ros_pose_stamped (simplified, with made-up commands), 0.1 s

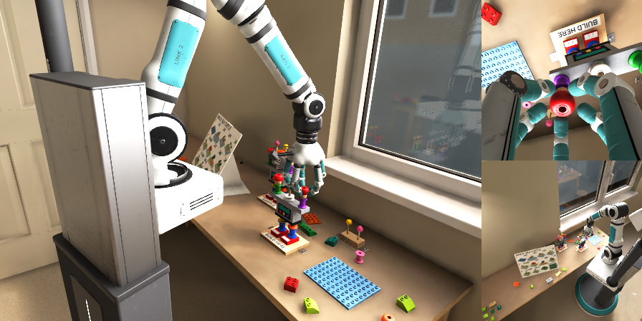R 415 -194 210, 4 -1 -100, 100 4 4, 37, tips 0 -26 146, 25 -8 146, 16 22 145, -16 21 146, -25 -8 146. Base. Camera -359 -613 619, 71 61 -35, 66 -75 1
pose: {position: {x: 0.4150, y: -0.1935, z: 0.2105}, orientation: {x: 0.691, y: 0.723, z: 0.012, w: 0.018}}
gripper: {position: 0.0371}
thumb: {thumb_x: 0.0000, thumb_y: -0.0259, thumb_z: 0.1455}
index: {index_x: 0.0248, index_y: -0.0081, index_z: 0.1458}
middle: {middle_x: 0.0163, middle_y: 0.0220, middle_z: 0.1454}
ring: {ring_x: -0.0161, ring_y: 0.0208, ring_z: 0.1460}
little: {little_x: -0.0251, little_y: -0.0080, little_z: 0.1459}
base: {forward: 0.0000, left: 0.0000, turn_left: 0.000}

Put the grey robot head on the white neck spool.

pose: {position: {x: 0.4148, y: -0.1941, z: 0.2167}, orientation: {x: 0.691, y: 0.723, z: 0.012, w: 0.018}}
gripper: {position: 0.0425}
thumb: {thumb_x: 0.0000, thumb_y: -0.0299, thumb_z: 0.1465}
index: {index_x: 0.0288, index_y: -0.0091, index_z: 0.1468}
middle: {middle_x: 0.0183, middle_y: 0.0250, middle_z: 0.1464}
ring: {ring_x: -0.0181, ring_y: 0.0248, ring_z: 0.1470}
little: {little_x: -0.0291, little_y: -0.0090, little_z: 0.1469}
base: {forward: 0.0001, left: -0.0001, turn_left: 0.000}
